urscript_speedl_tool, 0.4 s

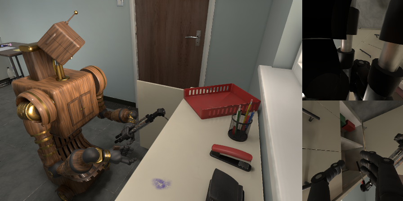R -116 742 732, 75 48 46, -52 0 85, 39, tips 0 -29 145, 23 27 146, 0 27 147, -23 27 147. L -172 816 931, -10 28 -96, 75 66 11, 0, tips 0 11 142, 23 16 78, 0 15 78, -23 14 79. Camera 911, -1 48 88, 100 1 0

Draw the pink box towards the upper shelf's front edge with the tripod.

speedl(in_tool([-0.006, 0.003, 0.010, -0.02, 0.00, -0.01]), a=5) # right
rq_move(178) # right
set_thumb([0.000, 0.000, 0.000]) # right
set_index([0.000, 0.000, 0.000]) # right
set_middle([0.000, 0.000, 0.000]) # right
set_ring([0.000, 0.000, 0.000]) # right
speedl(in_tool([-0.014, 0.022, -0.023, 0.26, 0.27, -0.56]), a=5) # left
rq_move(255) # left
set_thumb([0.000, 0.000, 0.000]) # left
set_index([0.000, 0.000, 0.000]) # left
set_middle([0.000, -0.003, 0.000]) # left
set_ring([0.000, 0.000, 0.000]) # left
